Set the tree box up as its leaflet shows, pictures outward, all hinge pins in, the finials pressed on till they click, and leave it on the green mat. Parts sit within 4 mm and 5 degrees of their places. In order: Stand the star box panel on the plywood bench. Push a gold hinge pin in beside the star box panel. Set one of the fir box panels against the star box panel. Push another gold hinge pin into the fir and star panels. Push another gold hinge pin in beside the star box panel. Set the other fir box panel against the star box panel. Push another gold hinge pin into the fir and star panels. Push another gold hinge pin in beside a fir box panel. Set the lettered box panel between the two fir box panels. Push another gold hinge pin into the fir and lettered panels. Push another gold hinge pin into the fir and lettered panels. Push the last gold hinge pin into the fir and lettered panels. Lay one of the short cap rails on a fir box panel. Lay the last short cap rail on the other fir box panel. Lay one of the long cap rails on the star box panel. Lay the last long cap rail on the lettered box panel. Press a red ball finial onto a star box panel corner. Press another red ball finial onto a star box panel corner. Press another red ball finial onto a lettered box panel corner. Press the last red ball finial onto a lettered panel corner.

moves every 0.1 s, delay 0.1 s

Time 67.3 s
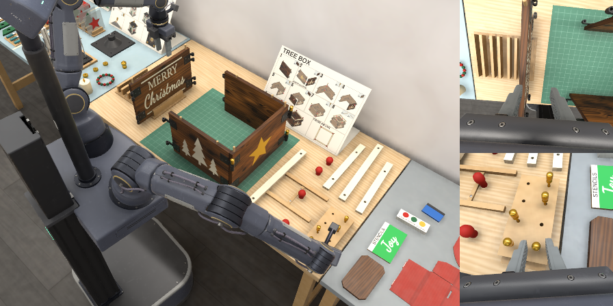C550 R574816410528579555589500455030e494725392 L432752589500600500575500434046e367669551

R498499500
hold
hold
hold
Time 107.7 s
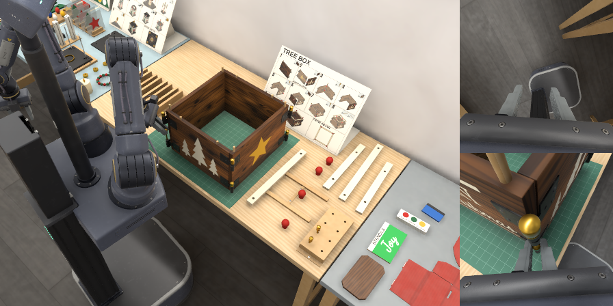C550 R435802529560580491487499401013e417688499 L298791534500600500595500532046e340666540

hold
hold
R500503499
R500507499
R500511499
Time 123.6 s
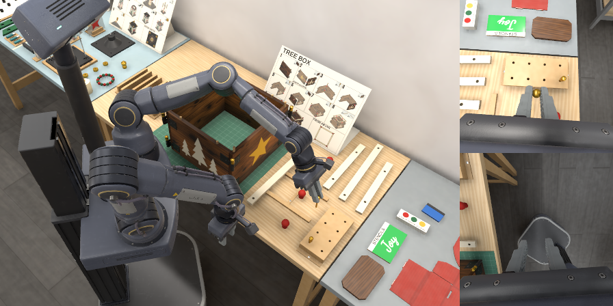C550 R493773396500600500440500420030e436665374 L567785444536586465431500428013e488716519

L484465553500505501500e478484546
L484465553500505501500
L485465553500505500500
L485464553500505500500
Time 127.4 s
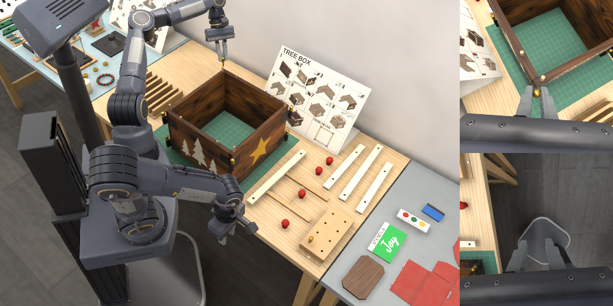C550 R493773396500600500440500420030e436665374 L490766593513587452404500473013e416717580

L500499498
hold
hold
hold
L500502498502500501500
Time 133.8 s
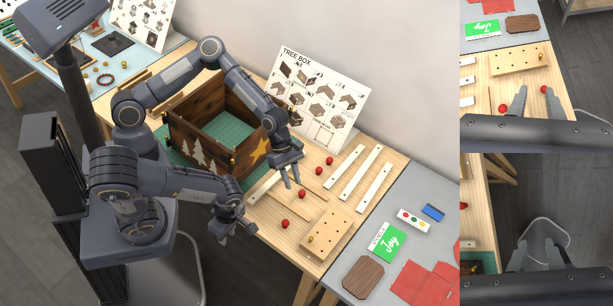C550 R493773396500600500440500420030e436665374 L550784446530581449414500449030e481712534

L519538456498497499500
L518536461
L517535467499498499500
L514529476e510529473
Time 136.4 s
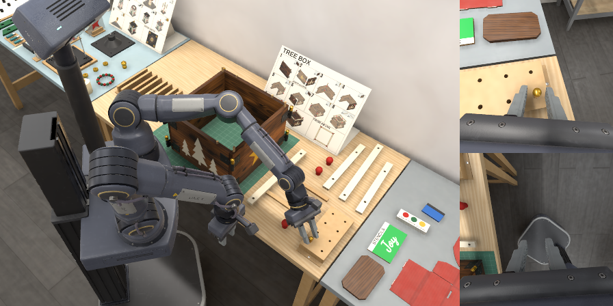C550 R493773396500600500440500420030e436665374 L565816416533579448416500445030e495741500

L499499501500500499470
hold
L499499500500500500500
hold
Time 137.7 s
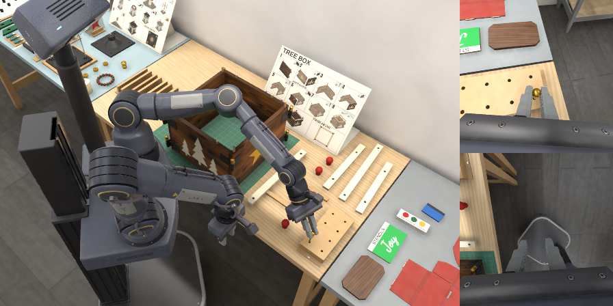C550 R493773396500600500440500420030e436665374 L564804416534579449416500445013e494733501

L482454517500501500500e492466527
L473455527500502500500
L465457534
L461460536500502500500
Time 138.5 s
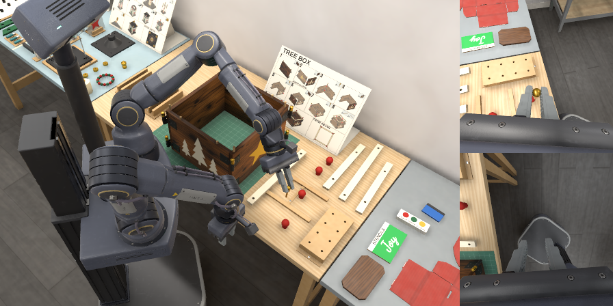C550 R493773396500600500440500420030e436665374 L539769442532579447414500449013e475700533

L462461536500503500500e460480538
L462463539500503500500e457484538
L463467541e453487536
L463471547500502501500e449490535
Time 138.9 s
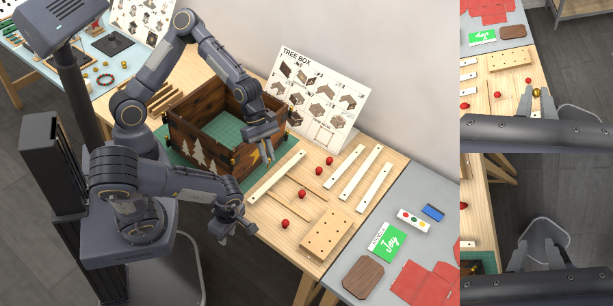C550 R493773396500600500440500420030e436665374 L525755456530579447413501451013e461694545

L464478551499503501500
L469486554499503500500
L471492558500503500500
L472497558500503500500e450511526
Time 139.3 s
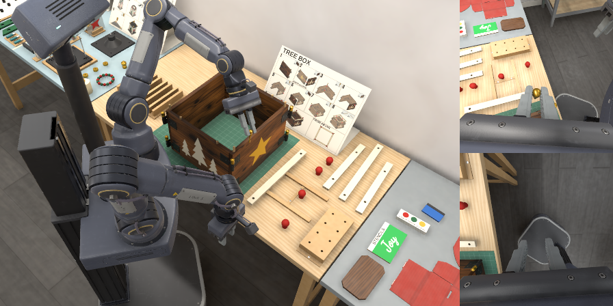C550 R493773396500600500440500420030e436665374 L510747481528579445411500454013e433691562

L473499559e451516525
L473500561500502500500
L474500559500503501500
L473499560
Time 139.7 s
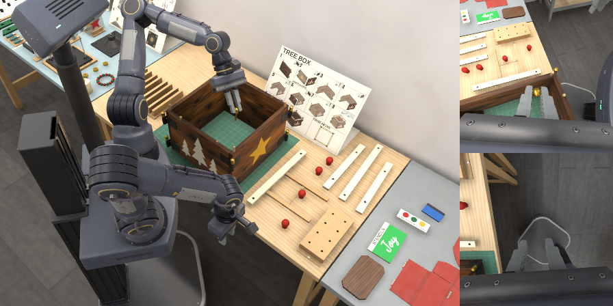C550 R493773396500600500440500420030e436665374 L500747503527579445410500457013e417696570

L473499560500502500500
L473499560500502500500
L474500559500503500500
L474500560e473523506
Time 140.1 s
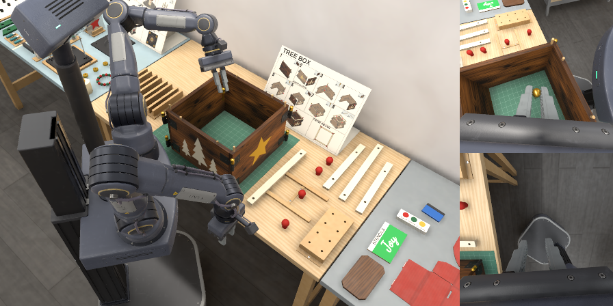C550 R493773396500600500440500420030e437665374 L489747531524579444408500460013e397705575

L473499561500502500500e477520504
L473499560500502500500
L474499560500502500500
L473500561500502500500
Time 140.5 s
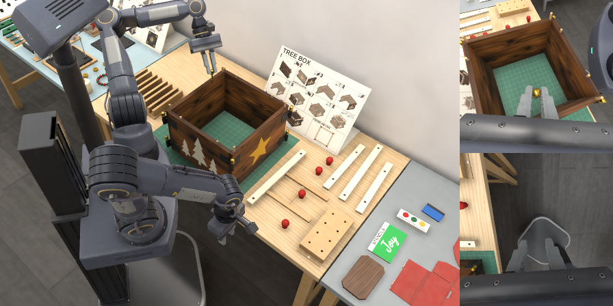C550 R493773396500600500440500420030e436665374 L478746557523579443407500463013e389712576

L474501559500502500500
L475505561500502500500
L479511559500503500500
L490525553500503500500e518513509
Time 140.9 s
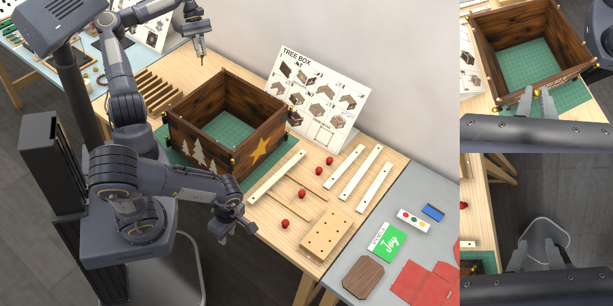C550 R493773396500600500440500420030e436665374 L469748579521579442406500465013e388716577

L501540545500503500500
L513550530
L521556519501502500500
L524558513501502499500
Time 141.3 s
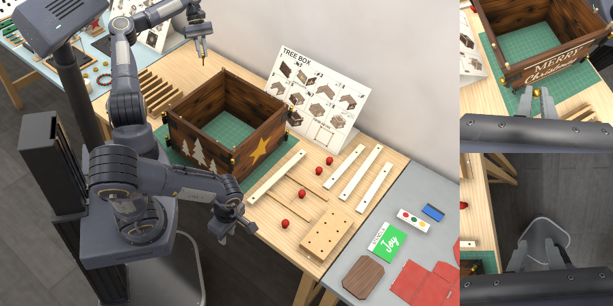C550 R493773396500600500440500420030e436665374 L473768596518578441405499470013e401727583

L525558511501502499500e529536508
L525556509e530536506
L523548505501501500500e529530503
L521536496
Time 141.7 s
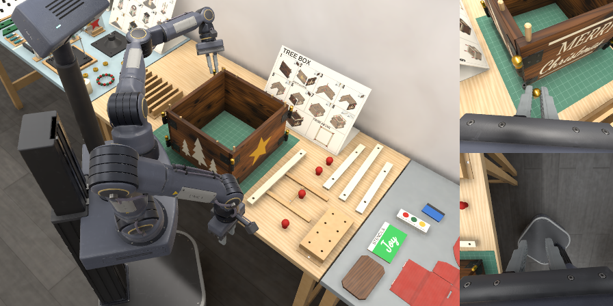C550 R493773396500600500440500420030e437665374 L484792600517579441404500472013e413742585

L518523487500501500500
L514511483
L511506482
L505501488
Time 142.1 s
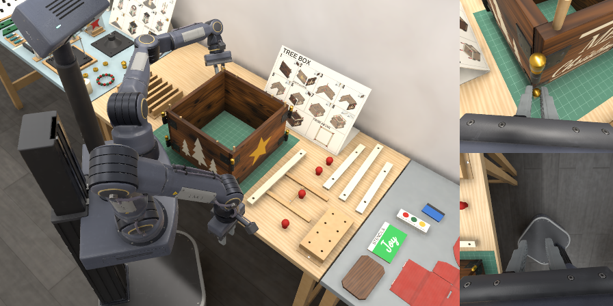C550 R493773396500600500440500420030e436665374 L490799595516579440404500473013e416745585

hold
L500498499
hold
L500500499
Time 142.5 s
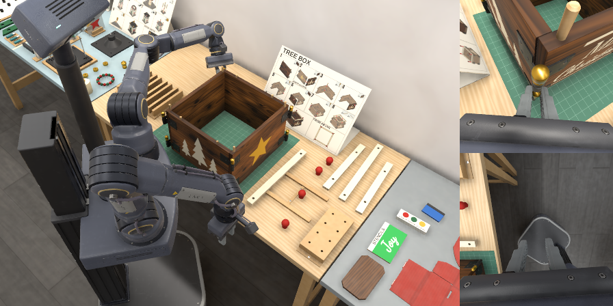C550 R493773396500600500440500420030e436665374 L491799593517578440404500473013e416745585

L500504499502500500500
L500507499503500501500
L500508499
L500507499
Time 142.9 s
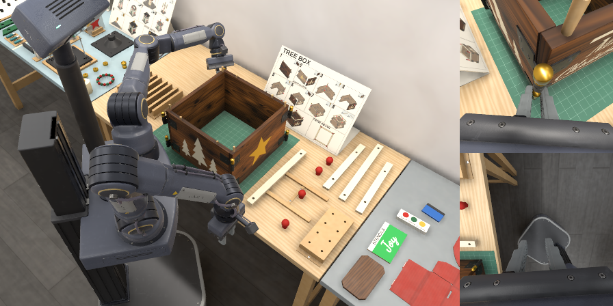C550 R493773396500600500440500420030e436665374 L491801593516580442404500473013e416745585

L499504499
hold
hold
L499497499
L499492499
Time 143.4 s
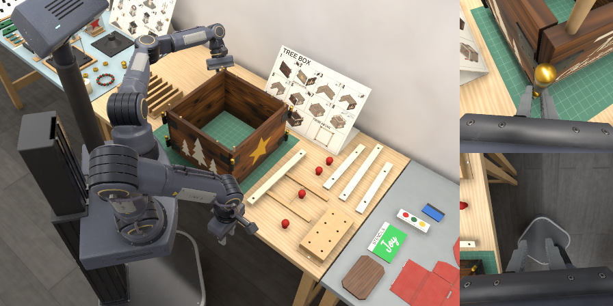C550 R493773396500600500440500420030e437665374 L491802593516580442404500473013e416746585

L499491499
hold
hold
hold
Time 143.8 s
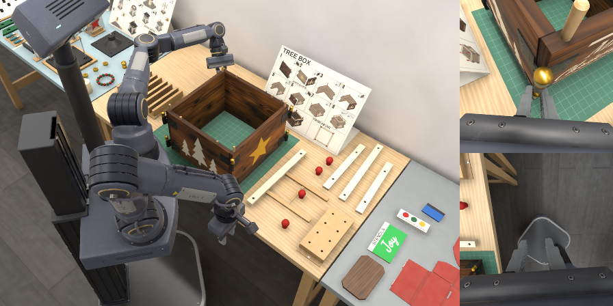C550 R493773396500600500440500420030e436665374 L491800593516580442404500473013e416744585

hold
hold
L500498498
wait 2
L499499498
hold
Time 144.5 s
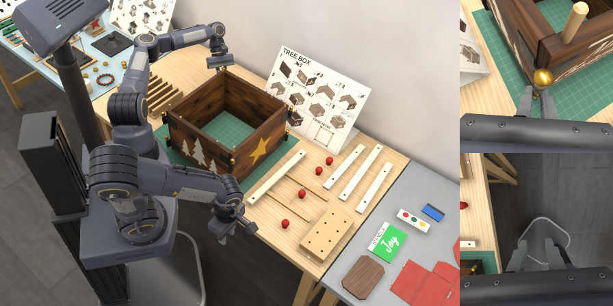C550 R493773396500600500440500420030e436665374 L491799593516580442404500473013e416744585

hold
L500500499497500499500
L500502499495500498500
L499504498495500498500
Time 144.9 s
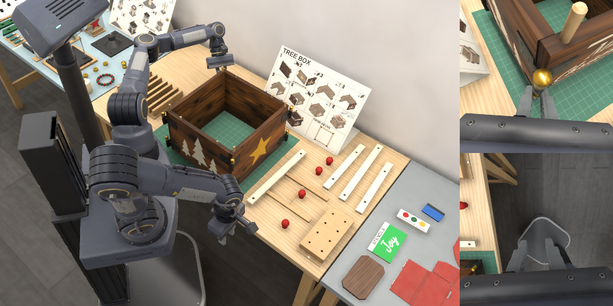C550 R493773396500600500440500420030e436665374 L491800593517578440404500473013e417746585

L499504498497500499500
L499505499
L499505499
L499503499
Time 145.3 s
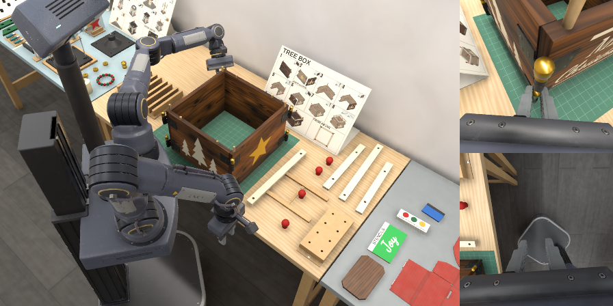C550 R493773396500600500440500420030e436665374 L491802593518576437404500473013e417748585

hold
hold
L499503499e501506500
L499507499
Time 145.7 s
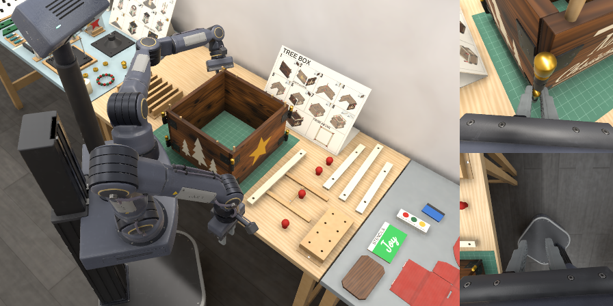C550 R493773396500600500440500420030e436665374 L491803593517576437404500473013e417749585

L499510499
L499511499
L500512499
L500512499
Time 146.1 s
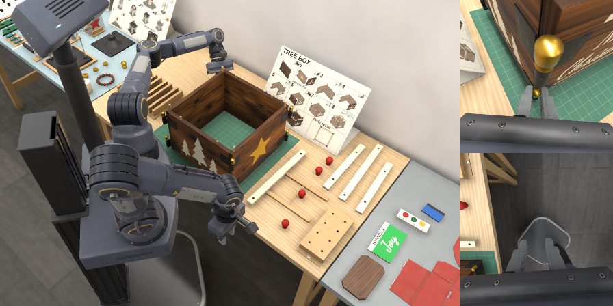C550 R493773396500600500440500420030e437665374 L491808593518576437404500473013e418752584

L500510499
L499507499
hold
L499500499
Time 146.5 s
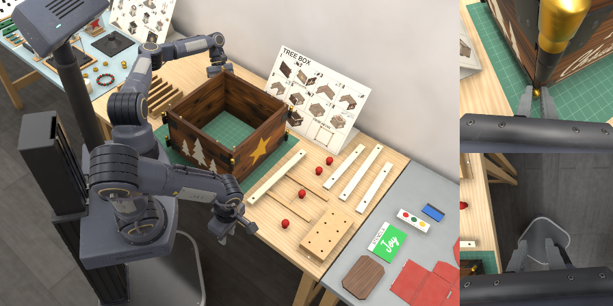C550 R493773396500600500440500420030e437665374 L491812593517576437404500473013e418754584

hold
hold
L499499499500500500517
hold
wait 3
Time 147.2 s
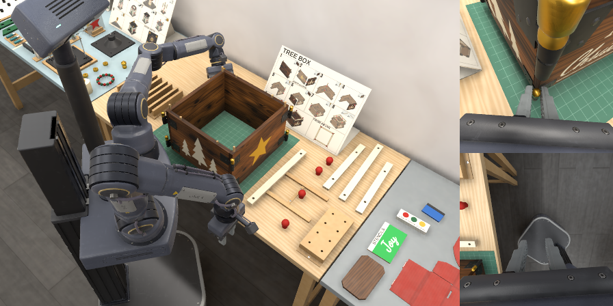C550 R493773396500600500440500420030e437665374 L491812593518576437404500473019e418754584

hold
L497495504
L491487514
L484476515502500500500
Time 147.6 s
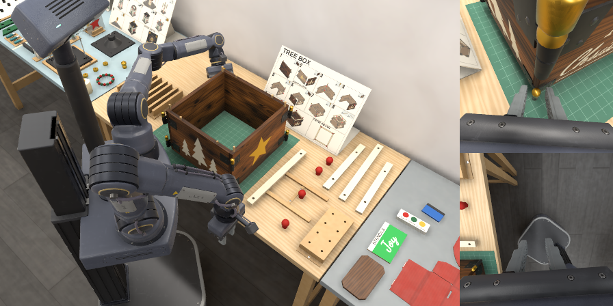C550 R493773396500600500440500420030e437665374 L491812593518576437404500473030e418753584

L478464507504500501500e477477503
Re499502500 L474455497507500502500e465468502
L472449488508500503500e459459497
L471444482509500503500e458453493
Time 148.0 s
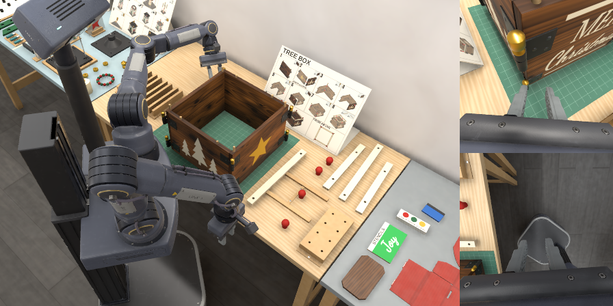C550 R493773396500600500440500420030e436665374 L481795597516581443404500473030e405739585

L471447480509500503500e462456489
L471445481509500503500e465453484
L471446481509500502500e470454481
L470447480509501503500e471455476
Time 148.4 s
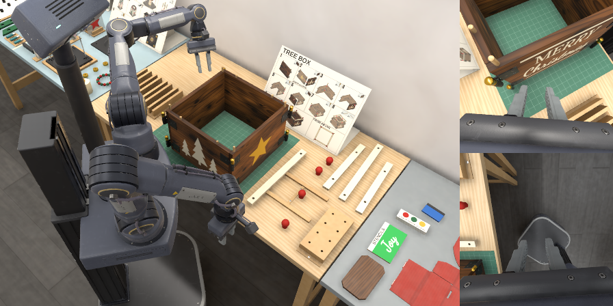C550 R493773396500600500440500420030e436665374 L470775590513588454404500472030e393724581

L466449478510501503500e469454470
L462466475511500503500e464462466
L456490471513500504500e457472463
L454515470513500504500e455487465
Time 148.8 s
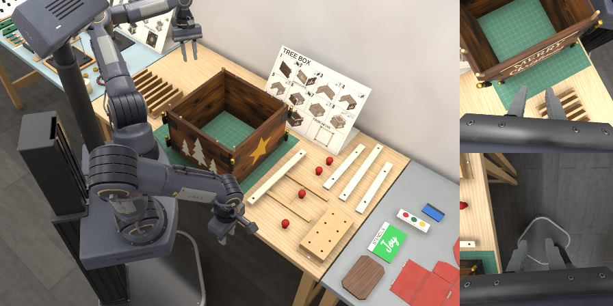C550 R493773396500600500440500420030e436665374 L454755580509595470404501473030e374703565

L457535473511500504500e456514478
L462546476509500503500e458545494
L465548478509500503500e461557498
L466546478509500503500e466560495
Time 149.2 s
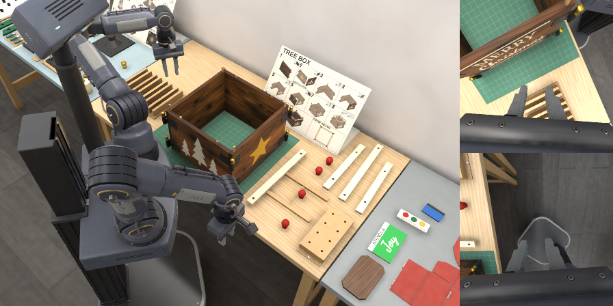C550 R492773396500600500440500420030e436665374 L438768570504599485404500473030e360710559

L469543479508501503500e471570494
L474536482507501502500e481575494
L481526487505500502500e488563493
L489515493e495538495
